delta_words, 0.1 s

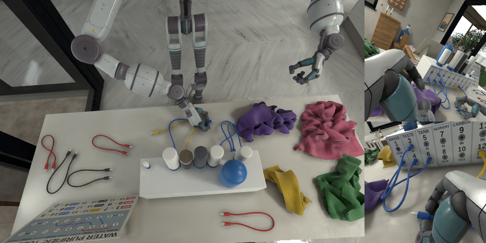R 98 970 454, 70 71 3, 5 0 -100, 10, tips 25 37 133, 26 80 135, 8 54 92. L 498 780 605, -89 43 -14, -7 18 98, 12, tips 24 -35 133, 26 -81 135, 8 -55 93. Base. Camera 970, -5 90 43, 100 5 0

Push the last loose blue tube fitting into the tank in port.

R down 4 tipaway 0 close 5t499503500i500495500m500501501 L near 1 open 1t500501500i500499500m500500501 B500500500
